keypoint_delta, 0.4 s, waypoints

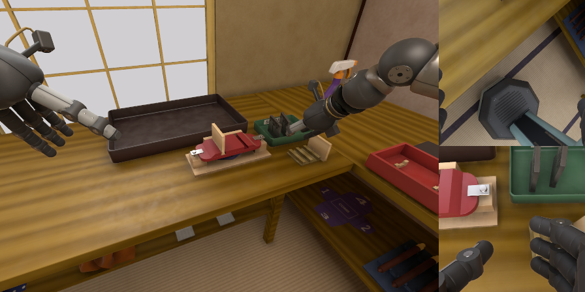R 235 333 550, -22 77 60, 93 -2 38, 36, tips 0 -28 145, 23 26 147, 0 26 147, -23 26 147. L -222 182 286, 41 89 20, 87 -32 -36, 126, tips 0 76 145, 23 -74 147, 0 -74 147, -23 -74 147. Base. Camera 472, 0 58 82, 100 0 0

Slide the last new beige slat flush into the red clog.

R624521541502498500493500497t500500500i500500500m500500500r500500500 L500500500 B500500500
